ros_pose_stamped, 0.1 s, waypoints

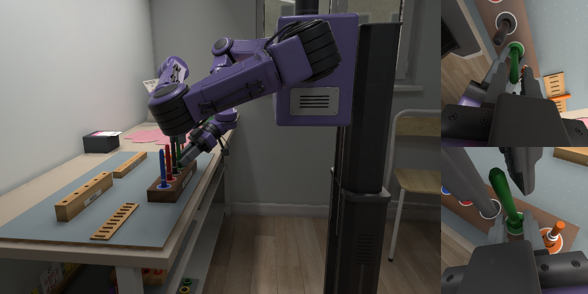R 420 -54 867, 64 51 -57, 62 -79 0, 26. L 427 -49 940, 0 0 -100, 88 -48 0, 24. Base. Camera 158 915 1183, 13 -96 -26, -99 -13 -3
right_pose: {position: {x: 0.4200, y: -0.0541, z: 0.8675}, orientation: {x: -0.838, y: -0.289, z: -0.437, w: 0.154}}
right_gripper: {position: 0.0258}
left_pose: {position: {x: 0.4269, y: -0.0492, z: 0.9404}, orientation: {x: 0.860, y: 0.510, z: -0.003, w: 0.001}}
left_gripper: {position: 0.0245}
base: {forward: 0.0000, left: 0.0000, turn_left: 0.000}

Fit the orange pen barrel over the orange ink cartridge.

right_pose: {position: {x: 0.4074, y: -0.0634, z: 0.8833}, orientation: {x: -0.837, y: -0.291, z: -0.437, w: 0.155}}
left_pose: {position: {x: 0.4269, y: -0.0491, z: 0.9582}, orientation: {x: 0.821, y: 0.571, z: -0.003, w: 0.001}}
